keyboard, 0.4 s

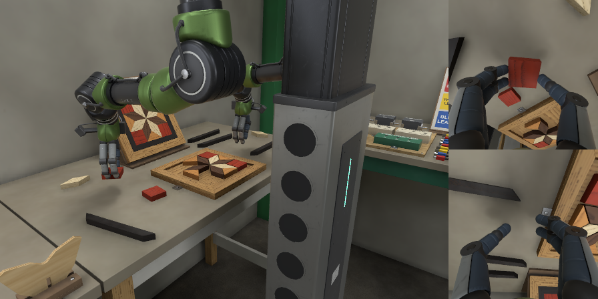R 65 357 1133, -3 100 -2, -40 -3 -92, 41, tips 0 -30 146, 12 28 147, -12 28 147. L -311 349 825, -1 100 0, -11 0 99, 46, tips 0 32 145, 12 -31 147, -12 -31 146. Base. Camera 426, 0 34 94, 100 1 0

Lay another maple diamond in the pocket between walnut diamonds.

R> d27 w73 i1 e12 l1 x1 L> d71 w53 e18 x14
